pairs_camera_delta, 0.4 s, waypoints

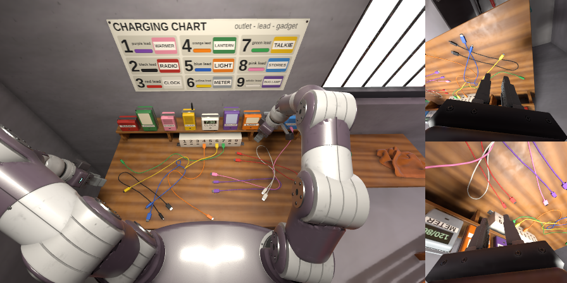R 218 -23 811, -19 46 87, -65 60 -47, 33. L -419 143 644, 20 39 90, -87 -35 35, 26. Base. Head 0 52. Camera 1623, 0 -61 -79

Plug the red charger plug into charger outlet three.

R: position x=-66 y=+84 z=+72 rotation rx=-0.6 ry=-16.8 rz=-21.6 | L: position x=+0 y=+0 z=+0 | base forward=+0 left=+0 turn_left=+0.0
